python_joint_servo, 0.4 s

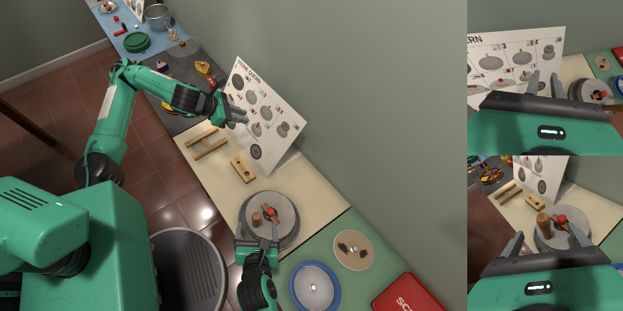R joints 106 51 -108 135 -115 26 34, 465 -31 180, 32 77 -55, 92 -38 0, 93. L joints 94 73 -70 133 -114 74 54, 548 298 293, 78 -12 -62, -16 -99 0, 24. Torso joints 518. Base. Camera 393 -179 924, 10 48 -87, 94 -32 -7
right.servo_j([1.843, 0.893, -1.880, 2.361, -2.014, 0.460, 0.597])
right.gripper.move(0.093)
left.servo_j([1.635, 1.282, -1.222, 2.325, -1.992, 1.285, 0.935])
left.gripper.move(0.024)
torso.move(0.518)
base.move(0.000, 0.000, 0.000)

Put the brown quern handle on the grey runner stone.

right.servo_j([2.077, 1.030, -1.893, 2.400, -1.549, 0.495, 0.284])
right.gripper.move(0.100)
left.servo_j([1.635, 1.281, -1.223, 2.324, -1.992, 1.286, 0.935])
